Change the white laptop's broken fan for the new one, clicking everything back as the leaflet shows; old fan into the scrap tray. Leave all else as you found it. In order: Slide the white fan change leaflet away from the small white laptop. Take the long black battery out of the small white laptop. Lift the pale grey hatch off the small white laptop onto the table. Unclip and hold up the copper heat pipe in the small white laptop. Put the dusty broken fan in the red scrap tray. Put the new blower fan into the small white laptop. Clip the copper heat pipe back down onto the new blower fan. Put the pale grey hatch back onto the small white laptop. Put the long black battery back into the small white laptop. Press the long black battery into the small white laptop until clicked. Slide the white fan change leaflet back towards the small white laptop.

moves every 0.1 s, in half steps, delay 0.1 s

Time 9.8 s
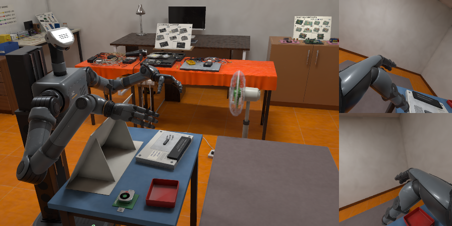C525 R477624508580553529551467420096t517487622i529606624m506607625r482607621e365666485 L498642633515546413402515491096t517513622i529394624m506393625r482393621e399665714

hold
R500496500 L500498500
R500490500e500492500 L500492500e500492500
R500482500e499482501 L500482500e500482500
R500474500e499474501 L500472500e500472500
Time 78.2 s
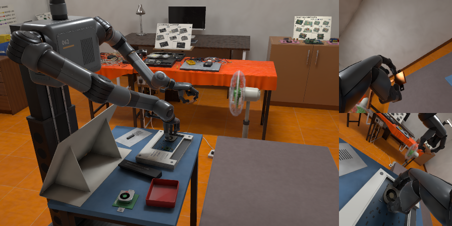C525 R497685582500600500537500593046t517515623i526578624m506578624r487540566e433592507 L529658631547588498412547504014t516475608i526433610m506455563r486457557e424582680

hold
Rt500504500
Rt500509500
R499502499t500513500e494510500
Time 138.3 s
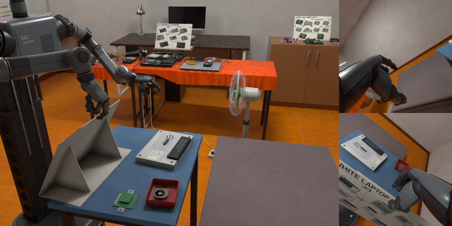C525 R423624516465593513587537467035t517521624i526572625m506573625r487540567e340564468 L473659665546589500411546500050t517499624i528409625m506457575r487460566e368579709

R480540506
R489518503
hold
hold
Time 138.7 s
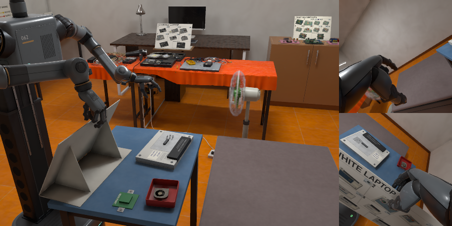C525 R420630517465593513587537467035t517521624i526572625m506573625r487540567e339566468 L472659665546589500411546500050t517499624i528409625m506457575r487460566e368579709

Rt500504500i500497500m500497500
Rt500506500i500495500m500495500
Rt500506500i500495500m500495500
Rt500505500i499495500m500494500
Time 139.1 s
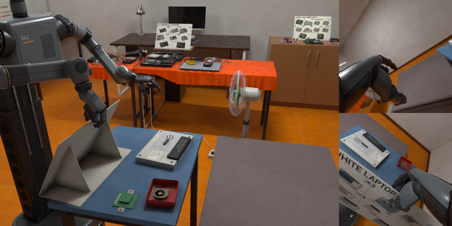C525 R420630517465593513587537467028t517525624i526569625m506569625r487540567e339566468 L473659665546589500411546500050t517499624i528409625m506457575r487460566e368579709

Rt500504500i499495500m500494500
Rt500504500i499495500m500494500
Rt500505500i499494500m500494500
Rt500505500i499494500m500494500
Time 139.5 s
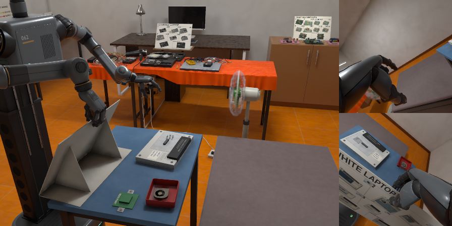C525 R420630517465593513587537467016t517530624i525563625m506562625r487540567e339566468 L473659665546589500411546500050t517499624i528409625m506457575r487460566e368579709

Rt500505500i499494500m500494500
Rt500505500i499494500m500494500
Rt500505500i499494500m500494500
Rt500505500i499494500m500499500
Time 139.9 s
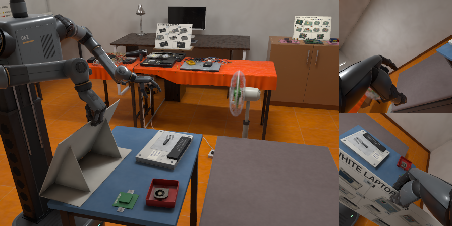C525 R420630517465593513587537467002t517536624i524555625m506555625r487540567e339566468 L473659665546589500411546500050t517499624i528409625m506457575r487460566e368579709

Rt500506499m500500499
Rt501513495i499492497m500492496r500500499
Rt503525488i499485493m500485492r500500497
Rt505535481i498480489m500481489
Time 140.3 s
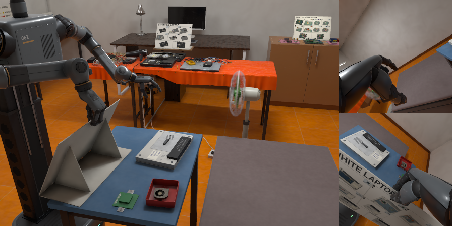C525 R420630517465593513587537467000t517539624i524553626m506554625r487540566e339566468 L473659665546589500411546500050t517499624i528409625m506457575r487460566e368579709

Rr500500497
R501498501m500482490r500500497
R513496512r500500497
R526494525500498500500r500500497
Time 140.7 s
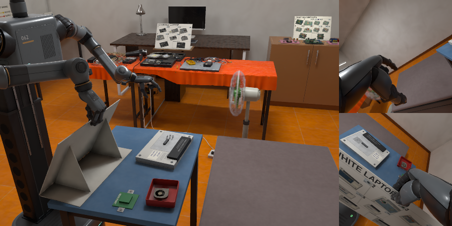C525 R421630518465593513587537467000t516540623i524553625m506553625r487540562e340567468 L472658665546589500411546500050t517499624i528409625m506457575r487460566e368579709

R538496535500496500500
R547498544500496500500r500500497
R547498546500496500500e559508528
R544498544500496500500e556500528
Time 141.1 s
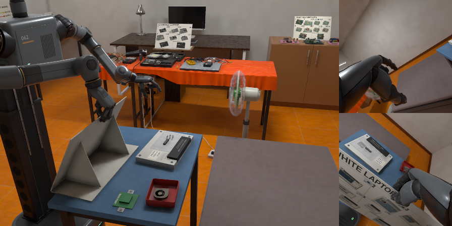C525 R429629525465593512588537470000t516540623i524553625m506553625r487541559e348569472 L473659665546589500411546500050t517499624i528409625m506457575r487460566e368579709

R537500537t506534482r500501498e545504525
R529502527501498499500
R516502515
Ri498480490r500502499
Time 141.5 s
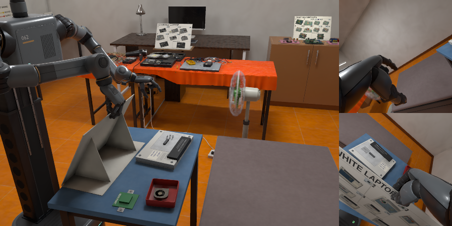C525 R437630533464593511588538472000t516540623i524553625m506553625r487541557e359571478 L473659665546589500411546500050t517499624i528409625m506457575r487460566e368579709

hold
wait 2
Rt505526488i499485494m500486493
Rt502509497i500495498m500495498
Rt500499500i500501500m500501500
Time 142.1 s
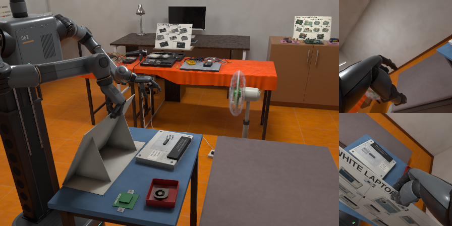C525 R437630532464593512588537472000t516540623i524553625m506553625r486543556e359571478 L473659665546589500411546500050t517499624i528409625m506457575r487460566e368579709

Rt500499500
Rt500499500i500502500m500502500
Rt500498499i500502499m500502499
Rt500495500i501507500m500506500r500499502
